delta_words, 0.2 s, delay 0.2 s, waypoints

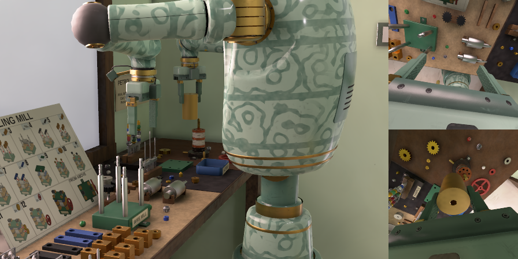R -14 274 2021, 1 100 -1, 88 -1 47, 58. L -133 270 1460, -1 100 -1, 35 1 93, 110. Base. Camera 491, 0 19 98, 100 -1 0

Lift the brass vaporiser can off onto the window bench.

R left 50 down 70 near 30 tipaway 0 close 8 L right 0 tipaway 0 B500501500
